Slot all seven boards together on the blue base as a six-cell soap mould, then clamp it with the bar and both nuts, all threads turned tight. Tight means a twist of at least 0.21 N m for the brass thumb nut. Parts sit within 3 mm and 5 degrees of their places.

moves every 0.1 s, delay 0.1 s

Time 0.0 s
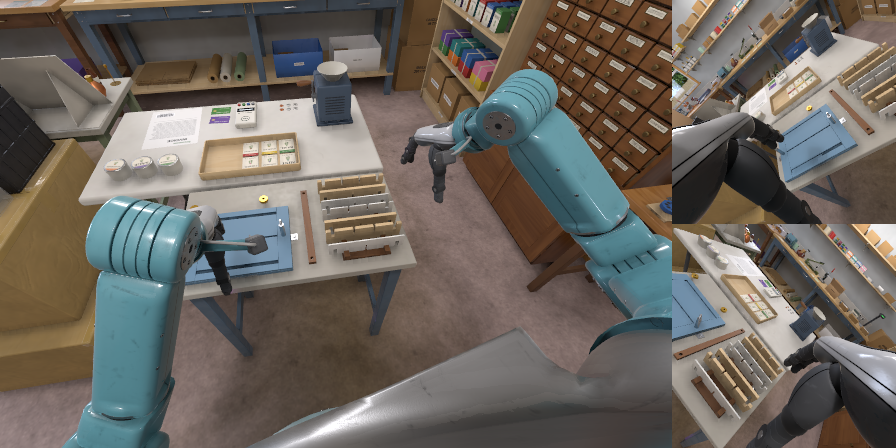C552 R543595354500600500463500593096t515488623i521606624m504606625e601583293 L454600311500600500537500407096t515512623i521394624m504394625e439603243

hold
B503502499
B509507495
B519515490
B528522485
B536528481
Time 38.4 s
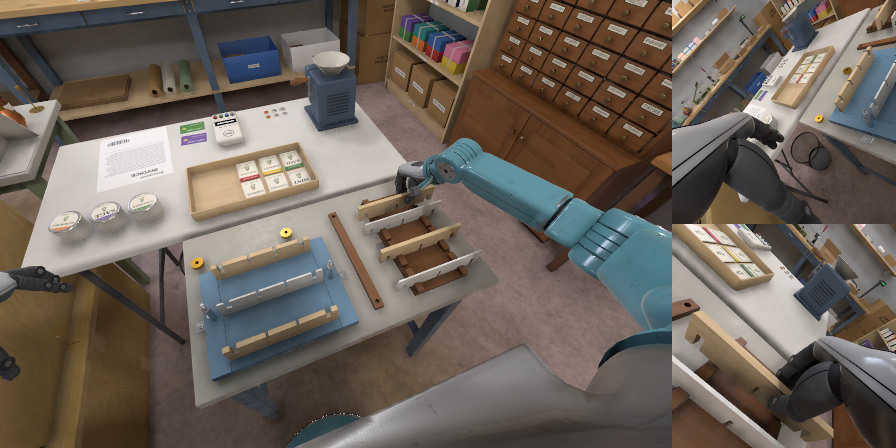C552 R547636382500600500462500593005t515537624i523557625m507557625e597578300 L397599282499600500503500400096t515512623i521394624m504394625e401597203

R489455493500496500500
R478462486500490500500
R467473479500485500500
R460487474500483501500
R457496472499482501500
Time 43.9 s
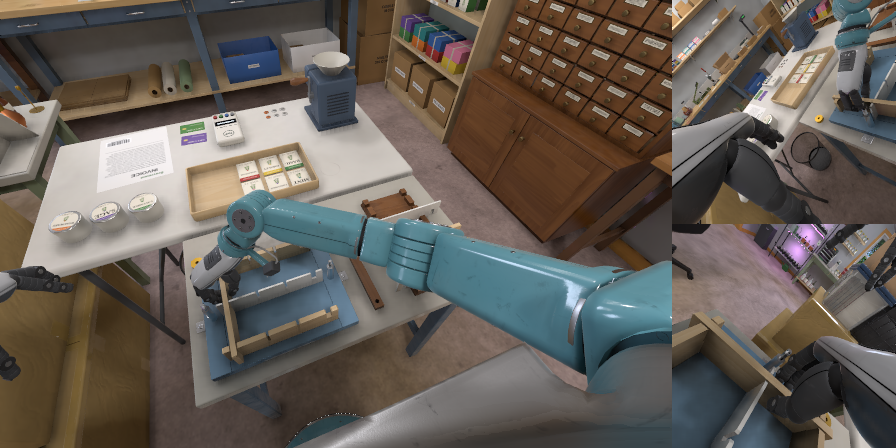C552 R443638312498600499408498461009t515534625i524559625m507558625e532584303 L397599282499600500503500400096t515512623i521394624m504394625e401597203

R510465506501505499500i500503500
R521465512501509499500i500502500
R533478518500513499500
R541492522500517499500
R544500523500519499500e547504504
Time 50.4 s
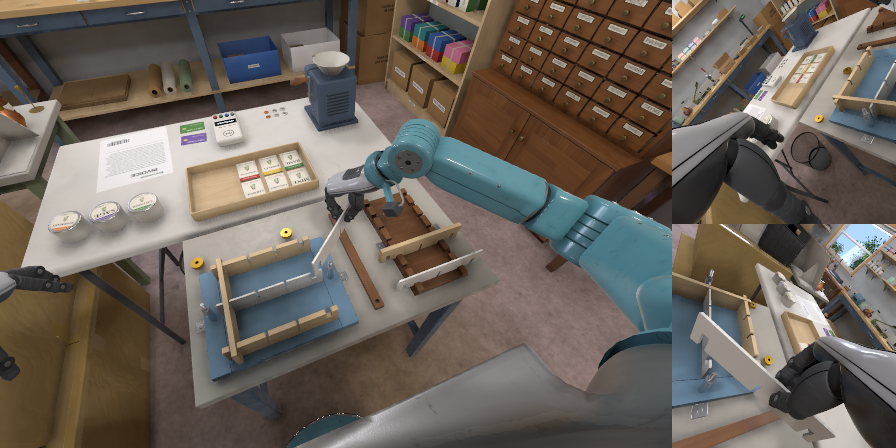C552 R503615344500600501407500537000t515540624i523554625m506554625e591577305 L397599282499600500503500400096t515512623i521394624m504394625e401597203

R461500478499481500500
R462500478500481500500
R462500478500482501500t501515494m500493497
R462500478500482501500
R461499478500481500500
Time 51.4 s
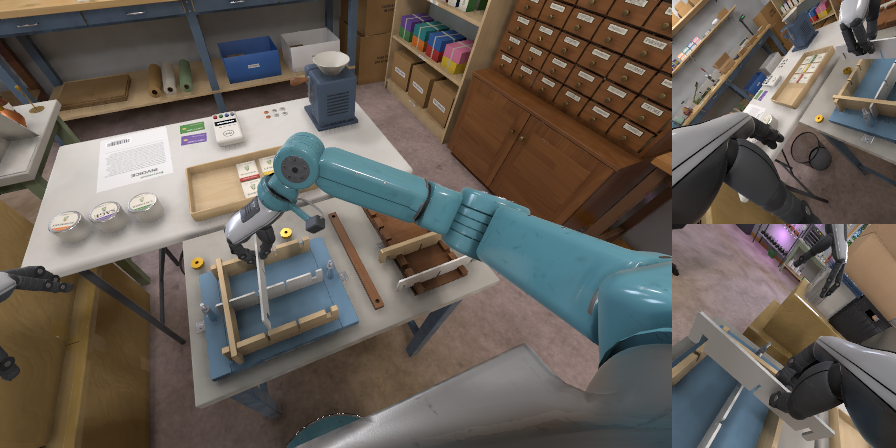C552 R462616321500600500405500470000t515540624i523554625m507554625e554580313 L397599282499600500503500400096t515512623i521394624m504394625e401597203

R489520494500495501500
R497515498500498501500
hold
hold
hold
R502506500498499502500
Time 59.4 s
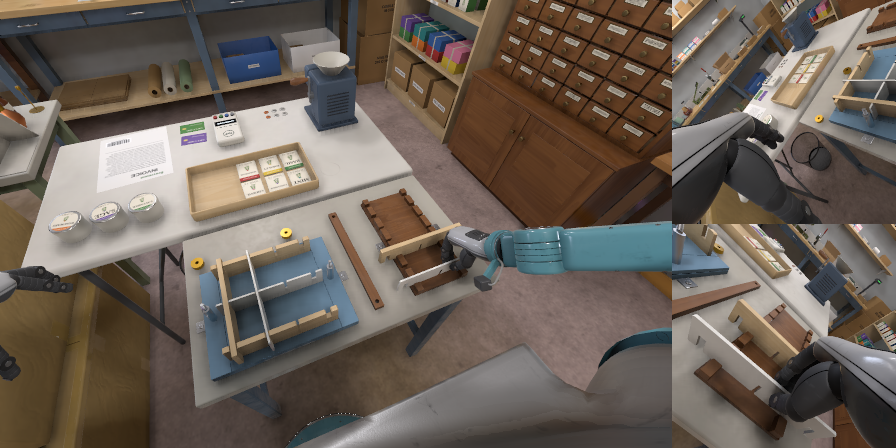C552 R566639333500600500463500593000t515539624i523553625m506553625e626546282 L397599282499600500503500400096t515512623i521394624m504394625e401597203

R495459500500498500500
R490456499500495500500
R479462498500490500500
R468473497499485500500e498496503
R462485497499482500500
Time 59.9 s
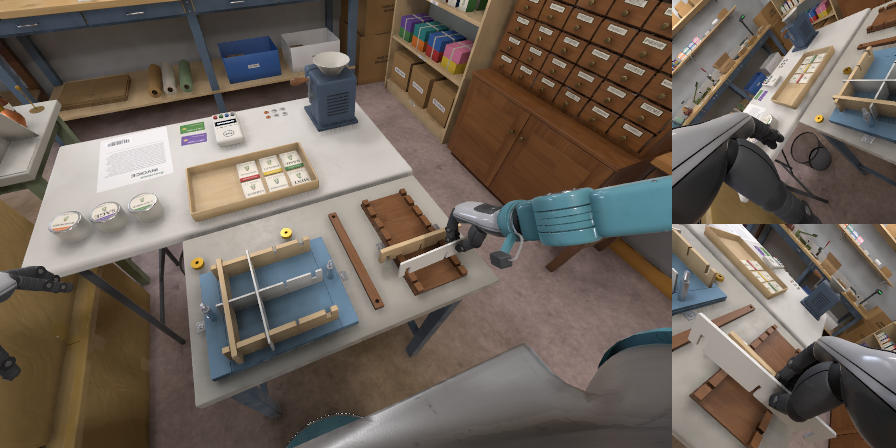C552 R562619332500600501456500590000t515539623i523553625m506553625e625526286 L397599282499600500503500400096t515512623i521394624m504394625e401597203

R461494498500482500500
R463499497500482500500e501581487
R463500496500482501500t501514495e490577492
R460499497500480501500
R460500497500480500500
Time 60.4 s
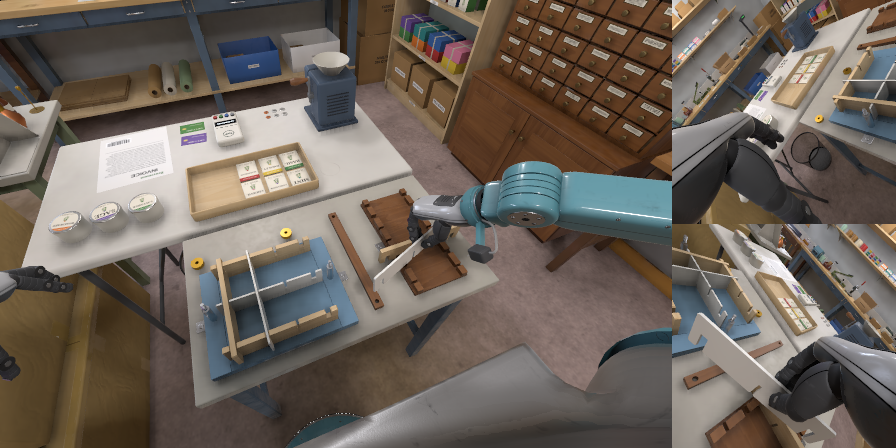C552 R541615330500600500429500571000t515539623i523553625m506553625e624555283 L397599282499600500503500400096t515512623i521394624m504394625e401597203

R460500497501481500500
R461500496501482500500
R461500496500481500500
R461500496500481500500
R461499497500482501500
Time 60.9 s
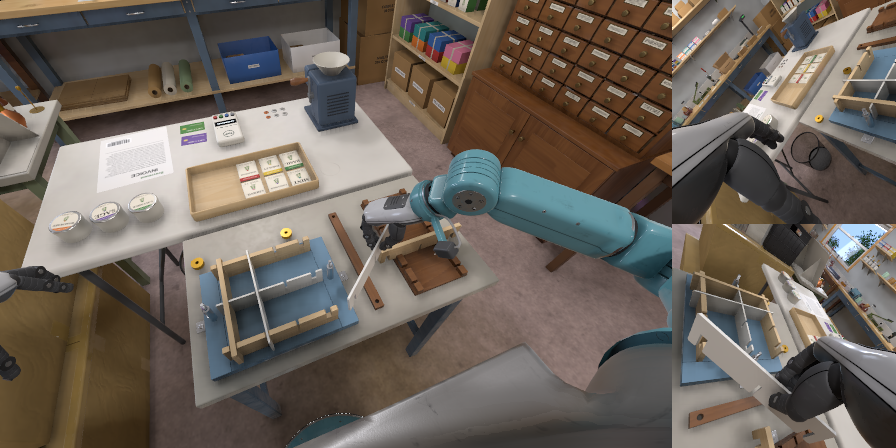C552 R520615328500600500409500541000t515539624i523553625m506553625e608575292 L397599282499600500503500400096t515512623i521394624m504394625e401597203

R461499497500482501500
R461500497500482500500
R462500496500482500500
R462500496500481500500
R461500497500481500500
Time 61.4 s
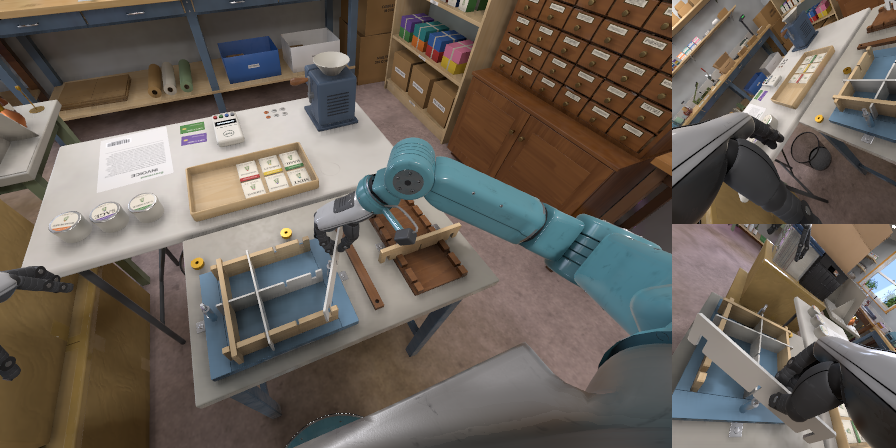C552 R499615326500600500400500508000t515539624i523553625m506553625e588583302 L397599282499600500503500400096t515512623i521394624m504394625e401597203

R461500497500482500500
R461500496500482501500
R462504496500482501500
R465509497500483500500
R476516498500489500500
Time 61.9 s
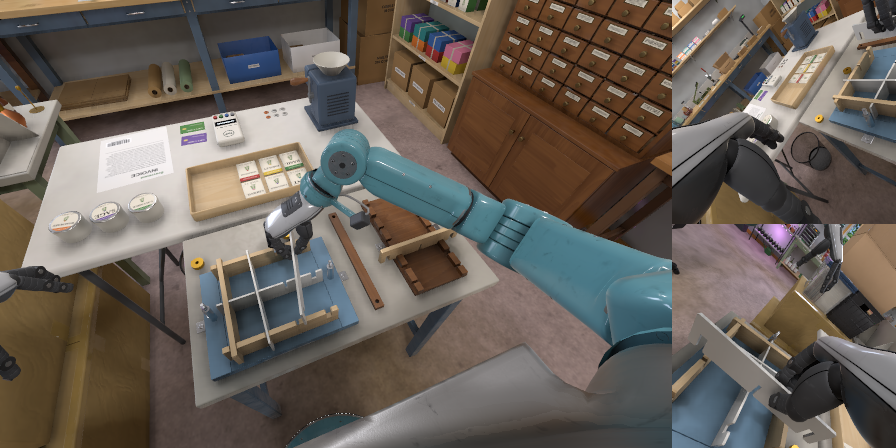C552 R480615324500600500403500477000t515539624i523553625m506553625e566583310 L397599282499600500503500400096t515512623i521394624m504394625e401597203

R488520499501495501500
R497515500
R500505500500500500500
hold
hold
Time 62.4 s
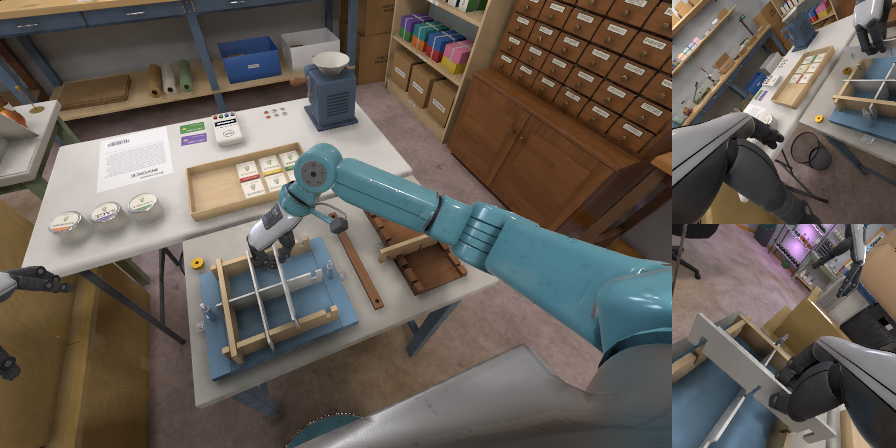C552 R471623323500600500407500463000t515539624i523553625m506553625e558584309 L397599282499600500503500400096t515512623i521394624m504394625e401597203

R501506501497498504500
R502513502494497506500
R502517502495497504500
R500517501498499502500
R499516500
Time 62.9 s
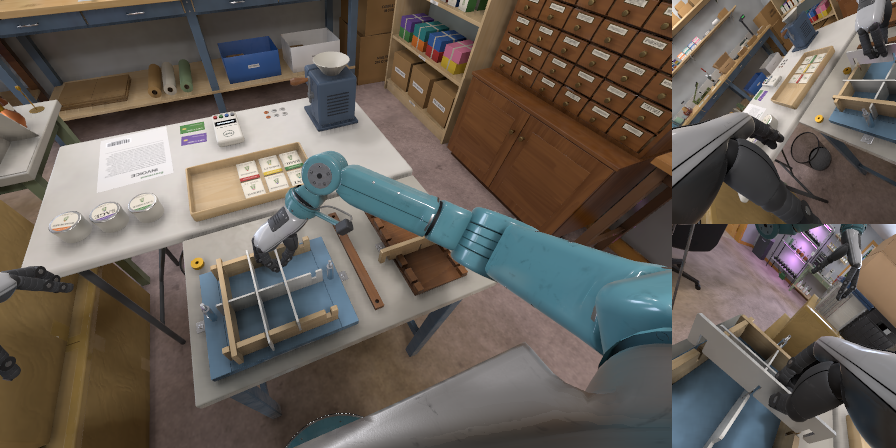C552 R472627324495600494409493460000t515539624i523553625m506553625e558586308 L397599282499600500503500400096t515512623i521394624m504394625e401597203

R500515499
R500512500
R500509500
R500505500
hold
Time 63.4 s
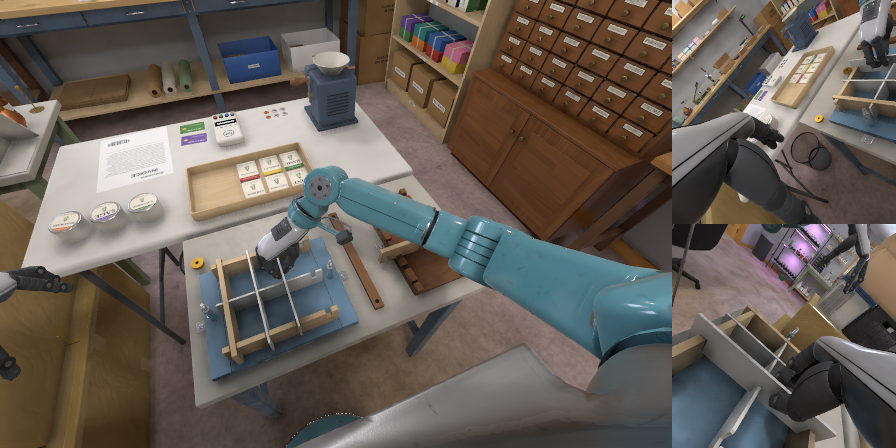C552 R472635324494600494409492460000t515539624i523553625m506553625e558588306 L397599282499600500503500400096t515512623i521394624m504394625e401597203

hold
R500505500
R500510500
R500512500
R500511500
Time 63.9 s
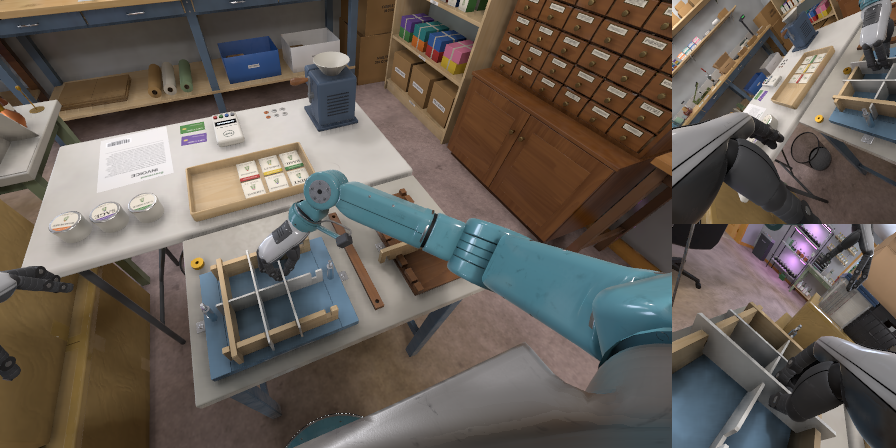C552 R472637324494600494409492460000t515539624i523553625m506553625e557589305 L397599282499600500503500400096t515512623i521394624m504394625e401597203

hold
R500502500
hold
hold
Rt500511496i499494497m500495497
R501500500t500504499i500498499m500498499
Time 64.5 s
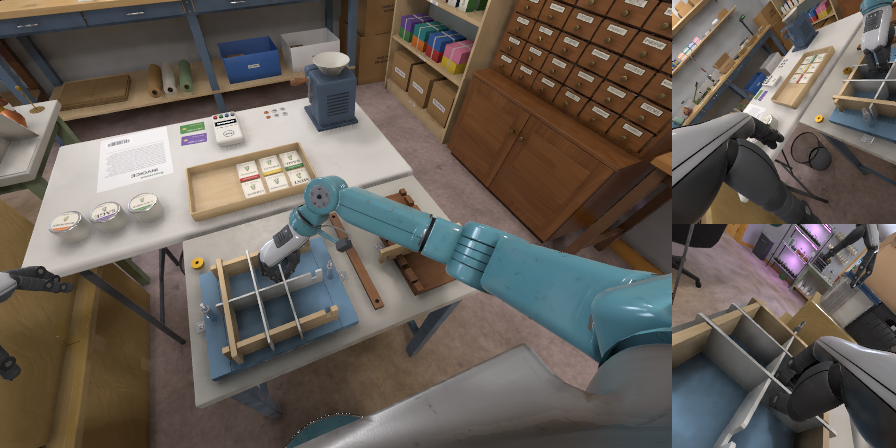C552 R471640324494600494409492460000t515539624i523553625m506553625e557590305 L397599282499600500503500400096t515512623i521394624m504394625e401597203

R501498500t500499500i500501500m500501500
R500495500t500499500i499501500
R499484500502500498500t500498500i499502500m500502500
R501472500503500497500t500498500i500502500m500502500
R508464503504504496500t500494500i500507500m500507500
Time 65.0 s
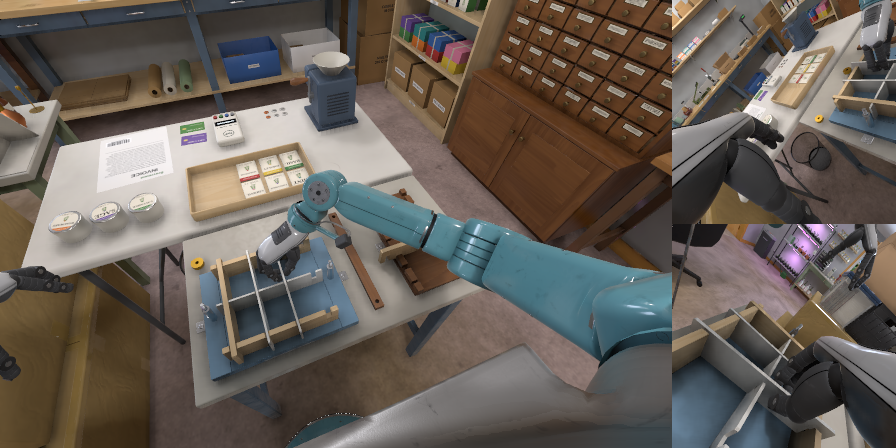C552 R472637324495600495409493460003t515537624i523555625m507555625e557589305 L397599282499600500503500400096t515512623i521394624m504394625e401597203

R518465505504510496500t500492500i500509500m500509500
R527477508502515497500t500495500m500508500
R533491510500517499500t500497500
R535498511500518500500
R535500512500519500500
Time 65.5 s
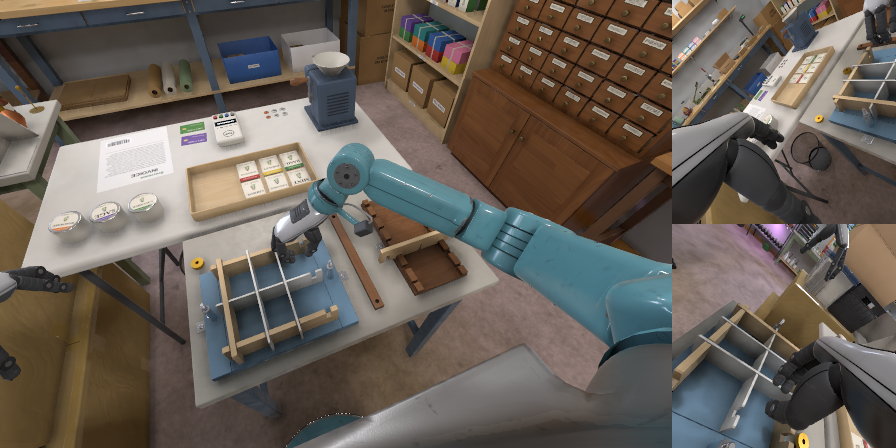C552 R484623328500600500402500482020t515529624i523564625m507565625e570585307 L397599282499600500503500400096t515512623i521394624m504394625e401597203

R535500512500519500500i501500500
R535500511499518500500
R535500511499518500500
R535500511500519500500
R535500511500519500500
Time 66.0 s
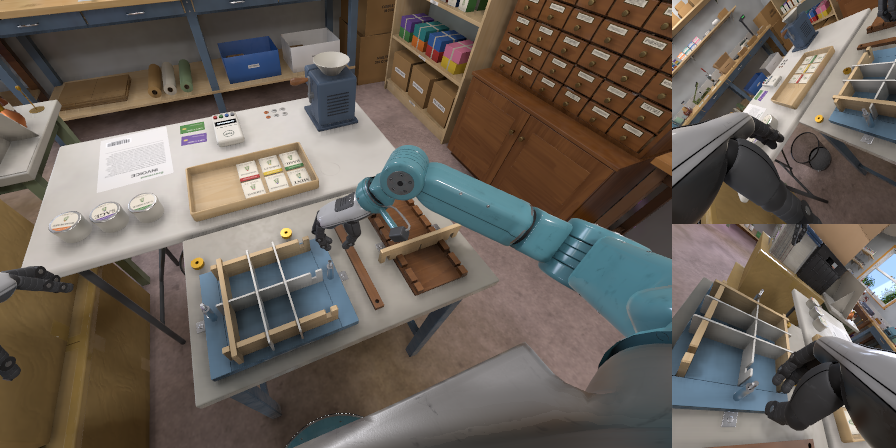C552 R503623334500600500401500517021t515529624i524564625m507565625e589584301 L397599282499600500503500400096t515512623i521394624m504394625e401597203

R535500511500518500500
R535501512500518499500
R535501512500519499500
R535500511500519500500
R536500511500519500500
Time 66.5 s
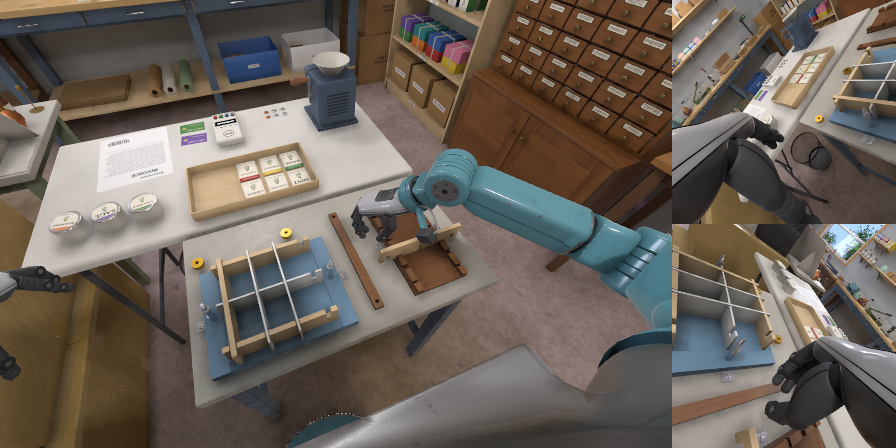C552 R522623341500600500413500550021t515529624i524564625m507565625e604579293 L397599282499600500503500400096t515512623i521394624m504394625e401597203

R536500511500519500500
R535500511500518500500
R535500511500518499500
R535500512500519499500
R535500512500519500500
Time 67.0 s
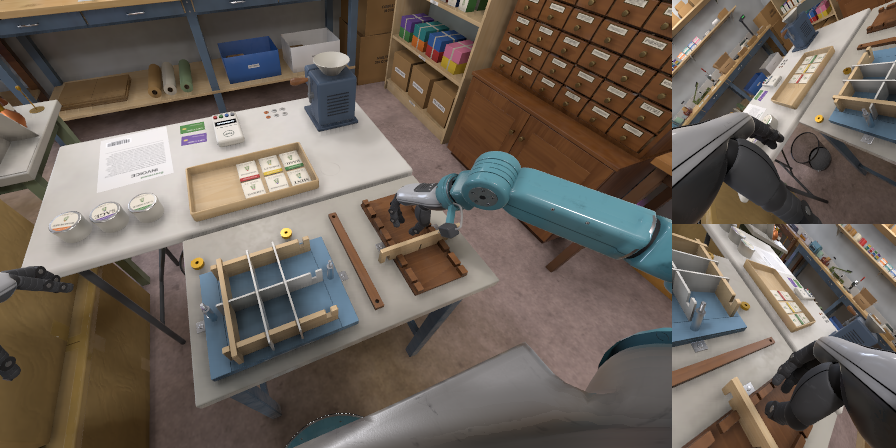C552 R541623347500600500436500577021t515529624i524564625m507565625e615571286 L397599282499600500503500400096t515512623i521394624m504394625e401597203

R535502511501518500500
R533511510500517499500
R528520509500515499500
R516528506500509500500
R506531502
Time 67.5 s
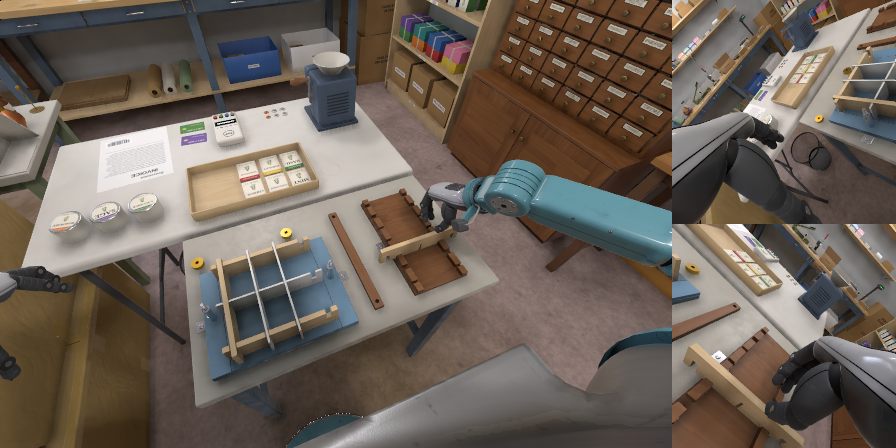C552 R558629352500600500462500592021t515529624i524564625m507565625e620567281 L397599282499600500503500400096t515512623i521394624m504394625e401597203

R501527500
R500521499
R500517500
R500515500
R499509500
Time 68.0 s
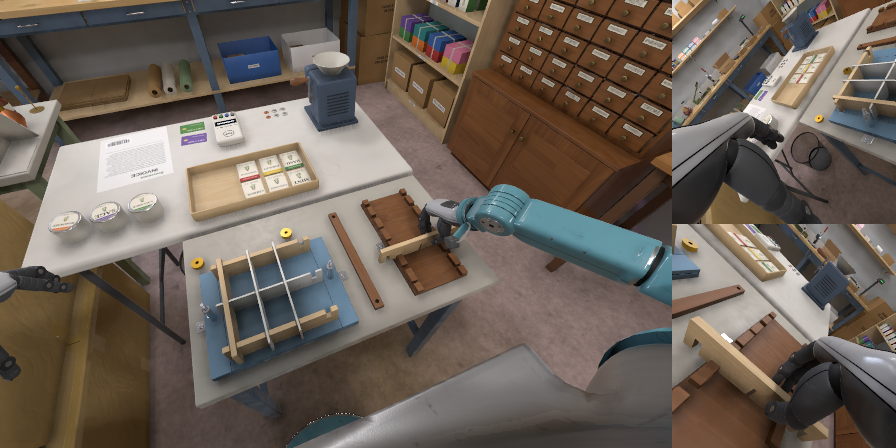C552 R559641353500600500463500593021t515529624i524564625m507565625e617575279 L397599282499600500503500400096t515512623i521394624m504394625e401597203

hold
R500500500
hold
Rt500501501i500497500m500497500
Rt500504501i500495500m500495500
Rt500504500i500495500m500495500
Rt500506500i500495500m500495500
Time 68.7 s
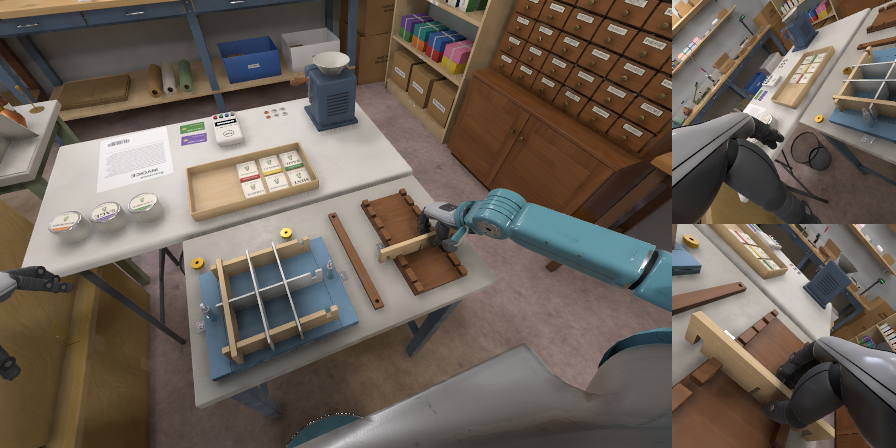C552 R558643352500600500463500593017t515530625i524562625m507562625e616576279 L397599282499600500503500400096t515512623i521394624m504394625e401597203

Rt500506500i500495500m500495500
Ri500495500m500495500
Rt500501500i499499500m500499500
Rt500507497i499497498m499497498
Rt501513495i498494497m499495496
Rt502516494i498492497m499493496
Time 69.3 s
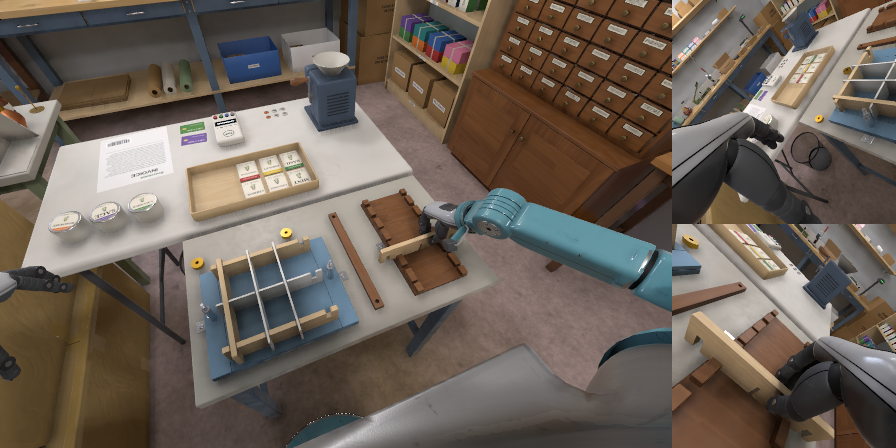C552 R558643353500600500463500593007t515535625i524557626m507557626e616576279 L397599282499600500503500400096t515512623i521394624m504394625e401597203

hold
hold
R500492500
R500484500
R500475500
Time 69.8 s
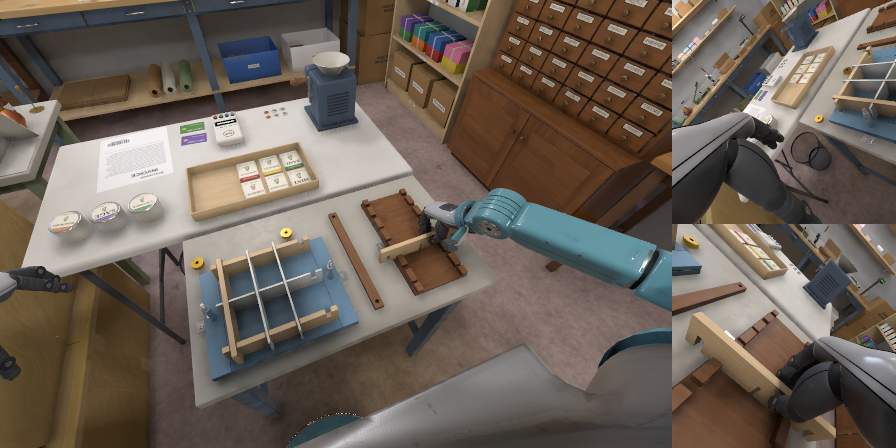C552 R558642352500600500463500593005t515537624i523557625m506557625e616575279 L397599282499600500503500400096t515512623i521394624m504394625e401597203

R499468500
R496460499500498499500
R491456497500495500500
R483462495500489500500
R475473492500484500500t501514495
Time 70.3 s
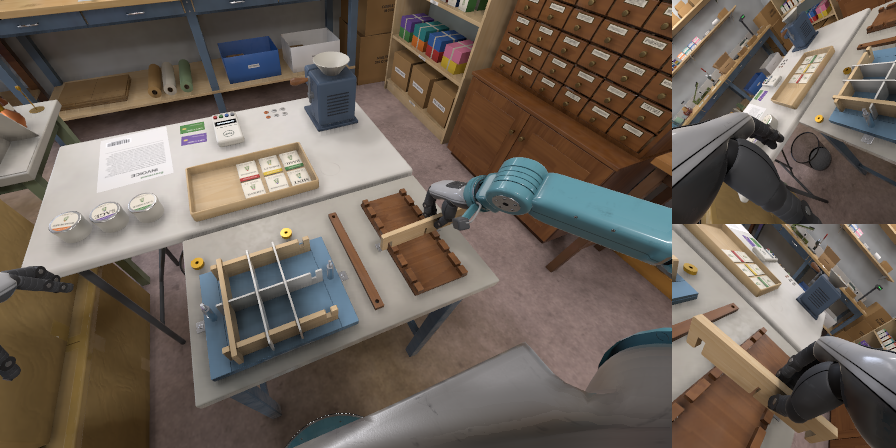C552 R557623352500600500459500591005t515537624i523557625m506557625e621565282 L397599282499600500503500400096t515512623i521394624m504394625e401597203

R471484491500482500500
R470492491500482500500
R471497491500482500500
R471499491500482501500
R471500491499482501500
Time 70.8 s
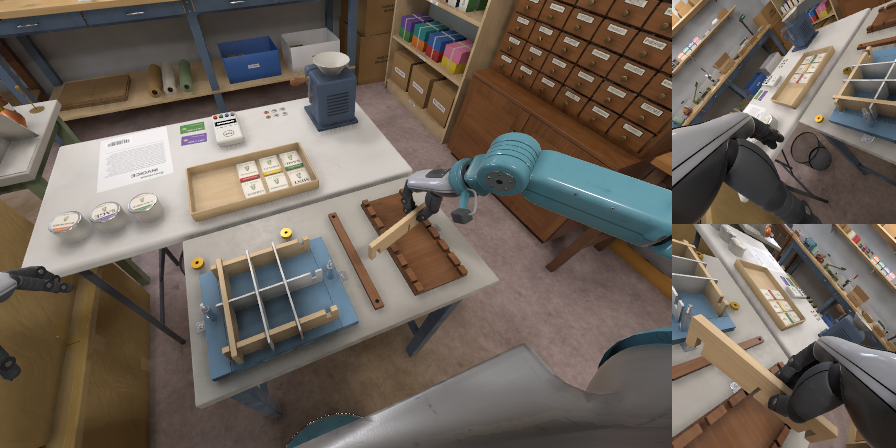C552 R543615348501600501436500576005t515537624i523557625m506557625e617566287 L397599282499600500503500400096t515512623i521394624m504394625e401597203

R470500491499481500500
R470500492500481500500
R471500491500482500500
R471500491500482500500
R470500491500482501500
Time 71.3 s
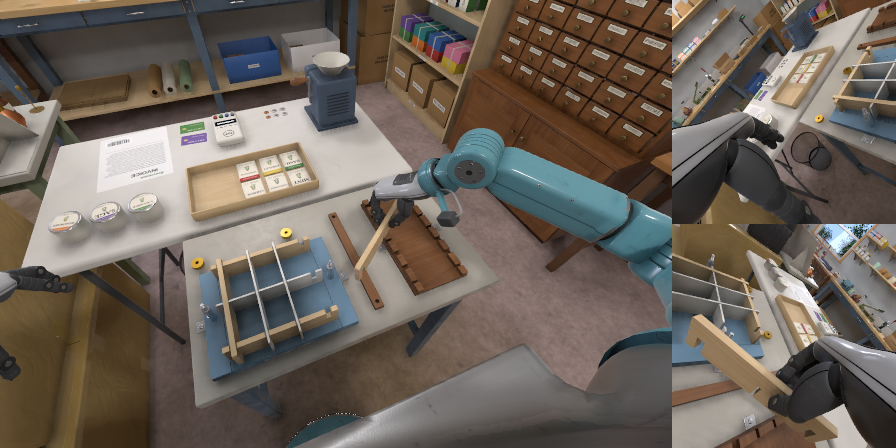C552 R526615342501600500412500547005t515537624i523557625m506557625e608573294 L397599282499600500503500400096t515512623i521394624m504394625e401597203

R471500491500482501500
R471500491500482500500
R471500491500482500500
R471499491500482500500
R471499491500482500500
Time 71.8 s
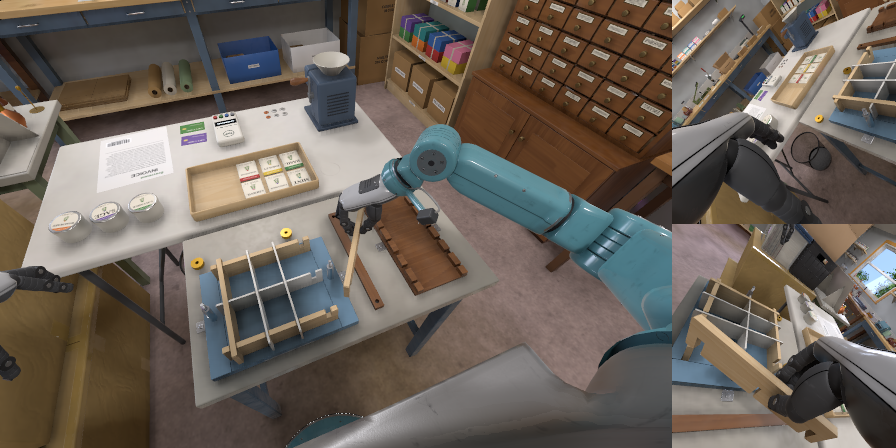C552 R512615338500600501402500518005t515537624i523557625m506557625e596579301 L397599282499600500503500400096t515512623i521394624m504394625e401597203

R470500491500482500500
R470500491499482500500
R471500491499482500500
R471505492500482500500
R473510492500483501500
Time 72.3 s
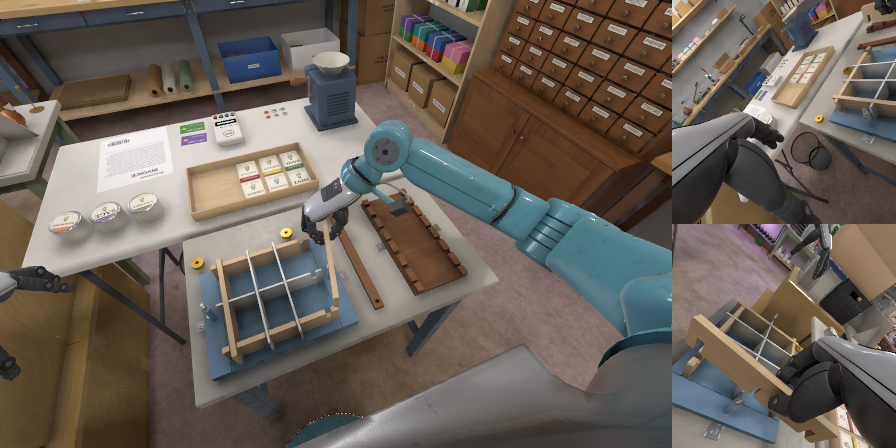C552 R495615332500600500402500481005t515537624i523557625m506557625e579581308 L397599282499600500503500400096t515512623i521394624m504394625e401597203

R481517494500488501500
R491520497500494500500t500513496i499492497
R497514499
hold
hold
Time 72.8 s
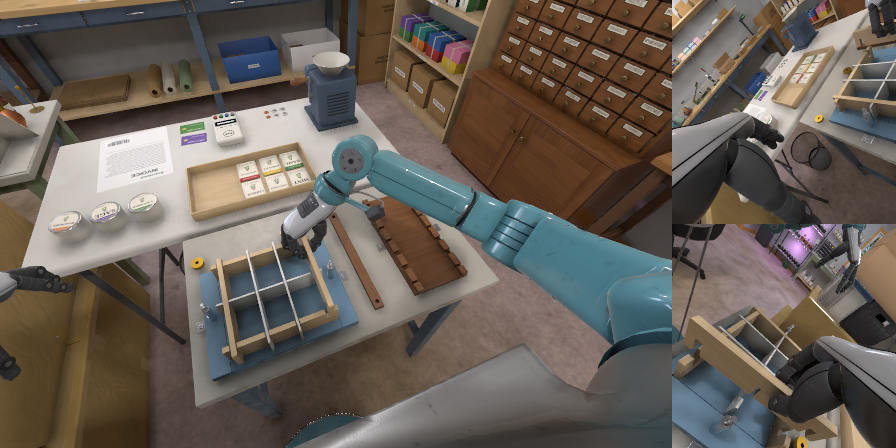C552 R486623330500600500407500463005t514536624i524556625m506557625e569583309 L397599282499600500503500400096t515512623i521394624m504394625e401597203

hold
R501507500498502499500
R501513500496503499500
R500516500496502499500
R500516500
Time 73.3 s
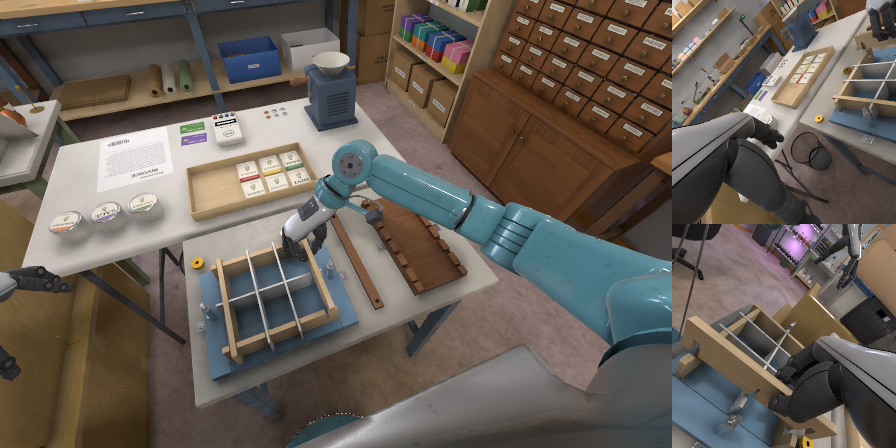C552 R486626330501600497406500465005t514536624i524556625m506557625e569584308 L397599282499600500503500400096t515512623i521394624m504394625e401597203

R500516500
R500514500
R500512500
R500509500
R500505500t502514495m500494498
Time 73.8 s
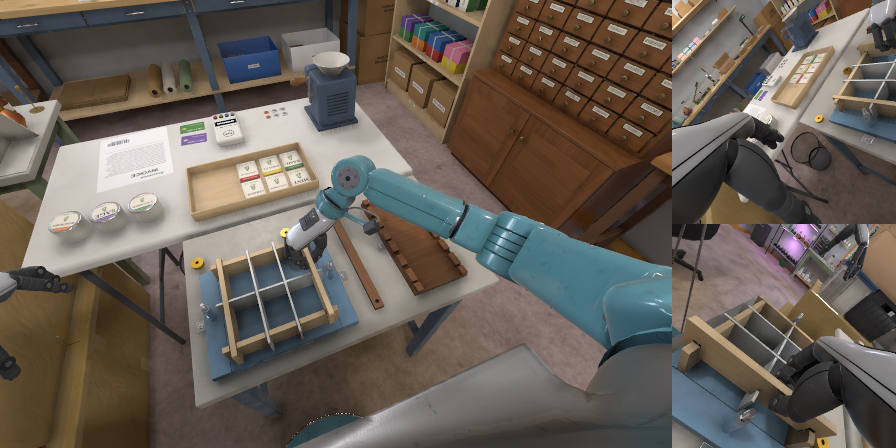C552 R486634329501600495406499466005t514536624i524556625m506557625e568587306 L397599282499600500503500400096t515512623i521394624m504394625e401597203

hold
hold
R500496500
R500492500
R500490500
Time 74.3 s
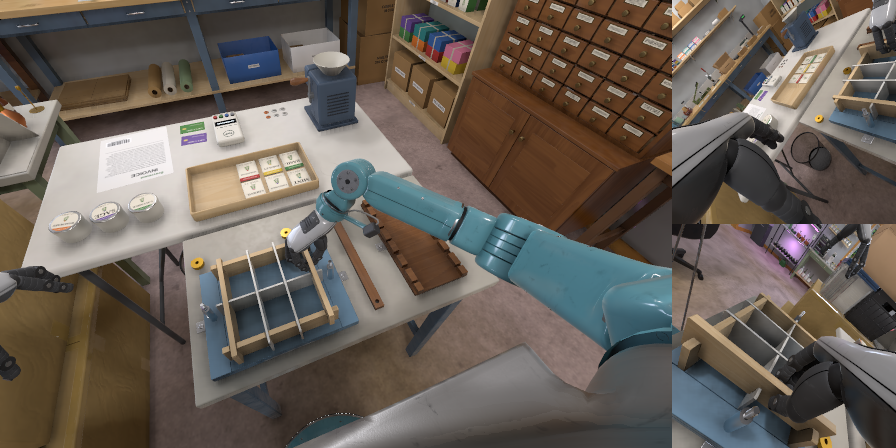C552 R486635329501600495406499466005t514537624i524556625m506557625e568587306 L397599282499600500503500400096t515512623i521394624m504394625e401597203

R500491500
hold
hold
hold
R501503500501500502500
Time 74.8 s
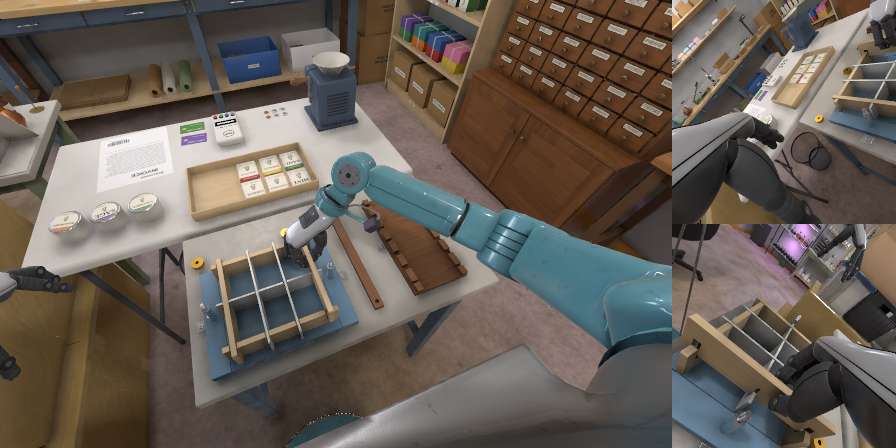C552 R486632330501600496406499466005t514537624i524556625m506557625e568586307 L397599282499600500503500400096t515512623i521394624m504394625e401597203

R501507500502500503500
R501508500
R500508500
hold
hold
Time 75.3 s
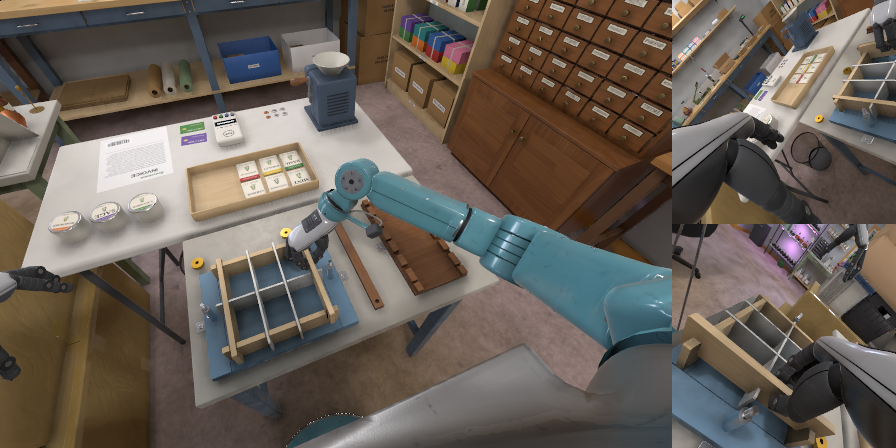C552 R486635330498600497406497466005t514537624i524556625m506557625e569587306 L397599282499600500503500400096t515512623i521394624m504394625e401597203

R500500500
hold
hold
R500496500
R500493500
R500491500
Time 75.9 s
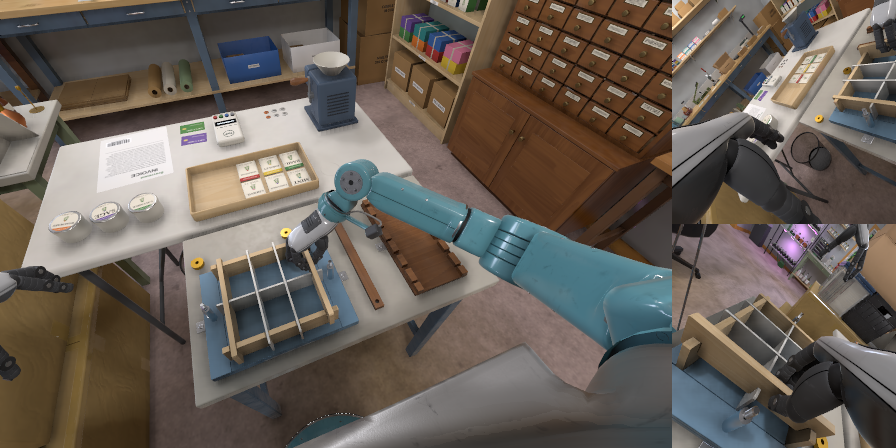C552 R486634330498600497406498466005t514537624i524556625m506557625e569587306 L397599282499600500503500400096t515512623i521394624m504394625e401597203

R500492500
R500495500
hold
Rm500493496
hold
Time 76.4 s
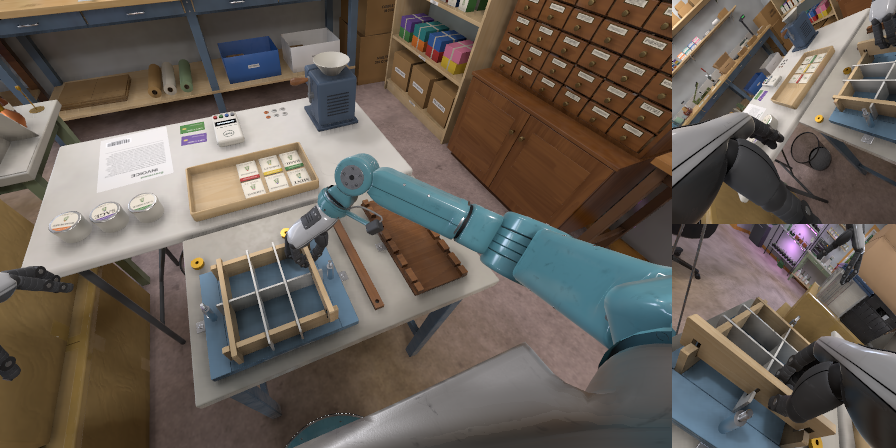C552 R486632330498600497406498466005t514537624i524556625m506557625e570587306 L397599282499600500503500400096t515512623i521394624m504394625e401597203

hold
R500504500500501500500
R500508499
R500509499500501501500
R500507500
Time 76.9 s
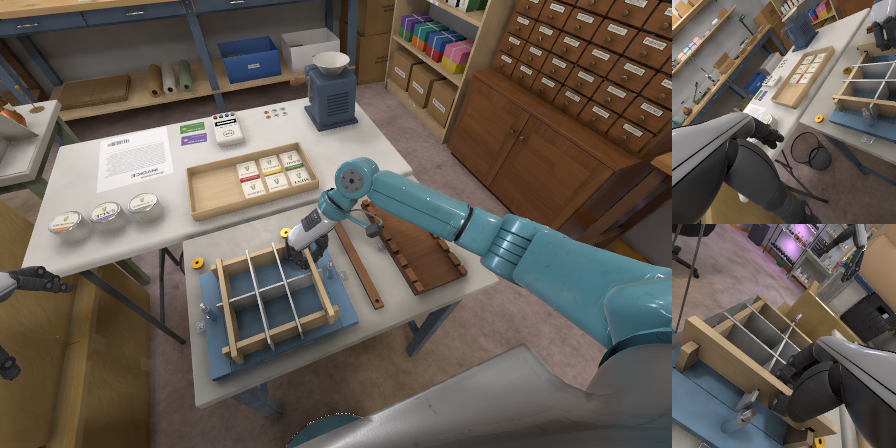C552 R486633329498600497406498467005t515537624i524556625m507557625e570587306 L397599282499600500503500400096t515512623i521394624m504394625e401597203

hold
R500501500
hold
hold
R500505500
R500510500
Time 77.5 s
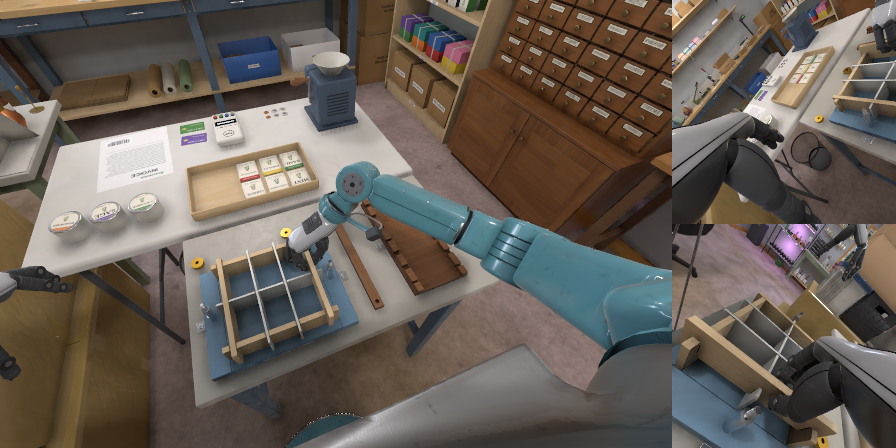C552 R486635330497600498406497467005t515537624i524556625m507557625e570588305 L397599282499600500503500400096t515512623i521394624m504394625e401597203

R500512500
R500510500t503514495m499493497
R500506500
hold
hold
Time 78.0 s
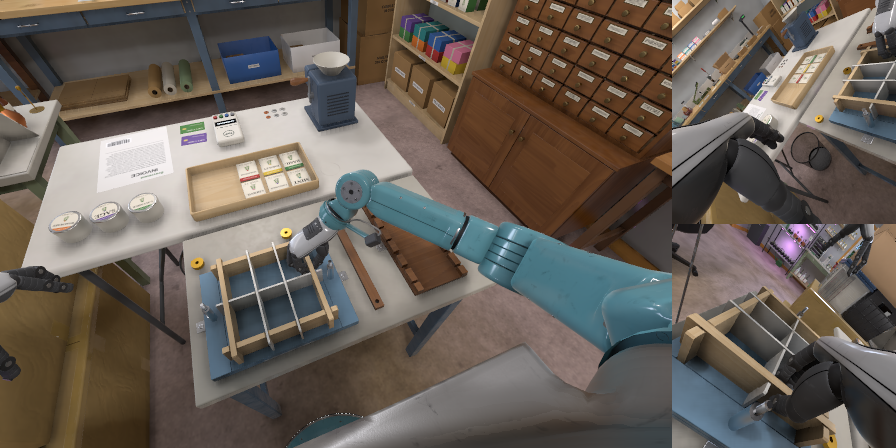C552 R486640330497600497406497467005t515537624i524556625m507557625e569589304 L397599282499600500503500400096t515512623i521394624m504394625e401597203

Rt501507498i499496499m499496499
R500499500t500500501i500499500m500499500
R500498500t500499500i500501500m500501500
R500495500t500499500i500502500m500502500
R500484500500500499500t500499499i500503499m500502499
R501471501501500499500t500498500i500503500m500503500
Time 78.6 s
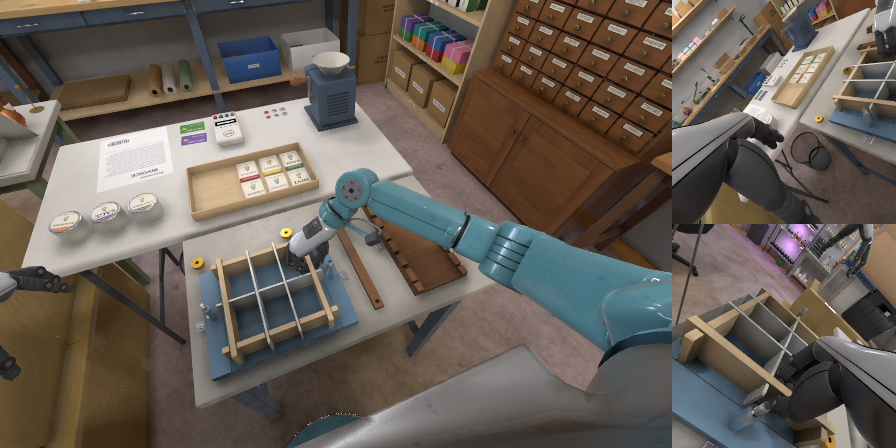C552 R486638329498600497406497467009t515534625i524558625m507559625e569589304 L397599282499600500503500400096t515512623i521394624m504394625e401597203

R507462504502500499500t500492500i500509500m500508500
R516461509502499499500t501487500i500513500m500513500
R530474517501498499500i500511500
R541489524500498499500
R545501527499498500500t500497500
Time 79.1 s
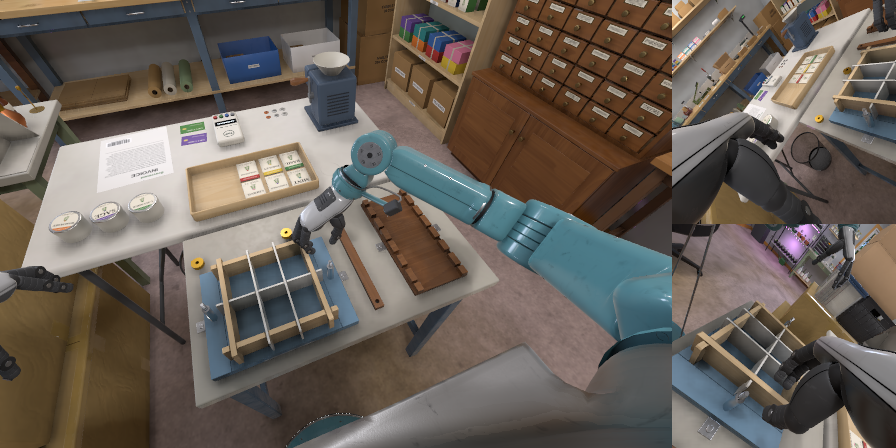C552 R496622335500600500406500465035t515522624i524572625m507572625e575583308 L397599282499600500503500400096t515512623i521394624m504394625e401597203

R542508525500498500500
R529520517
R516530509500499499500
R506535503
R501533501
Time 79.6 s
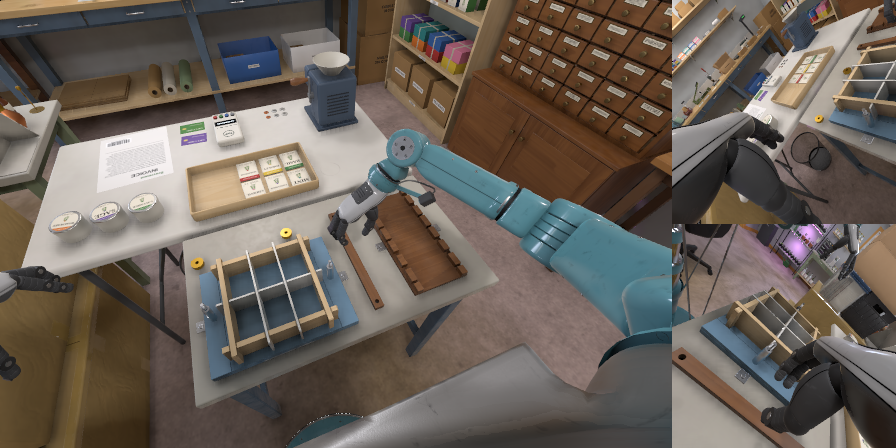C552 R511631344500600500407500463037t515520624i524573625m507573625e583581307 L397599282499600500503500400096t515512623i521394624m504394625e401597203

R500526500
R499518500
R500510500
hold
hold
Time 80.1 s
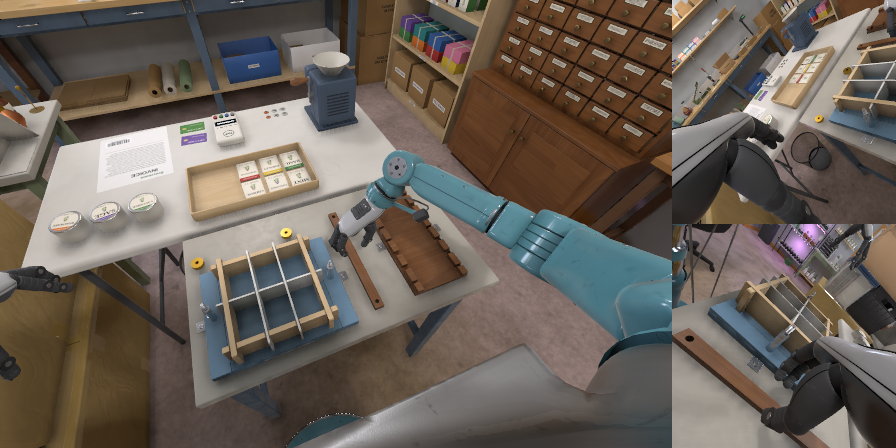C552 R512642345500600500407500463037t515520624i524573625m507573625e580584305 L397599282499600500503500400096t515512623i521394624m504394625e401597203

hold
R499506500
R499512500
R499515500
R500514500
R500512500
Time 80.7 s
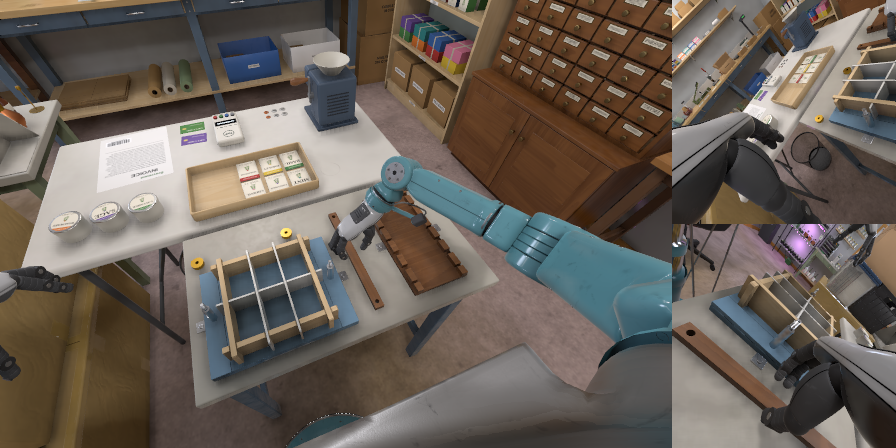C552 R511646345500600500407500463037t515520624i524573625m507573625e578586305 L397599282499600500503500400096t515512623i521394624m504394625e401597203

R500511500
R500507500
hold
hold
Rt500506500i500495500m500496500
hold
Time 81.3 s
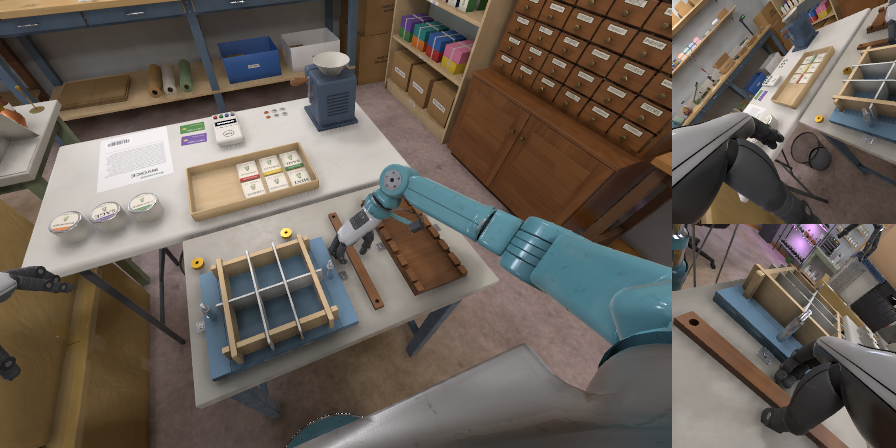C552 R511650345500600500407500463037t515520624i524573625m507573625e576587304 L397599282499600500503500400096t515512623i521394624m504394625e401597203

Rt500506500i500495500m500496500
Rt500505500i500495500m500496500
Rt500504500i500495500m500496500
Rt500505500i500495500m500496500
Rt500505500i500495500m500496500
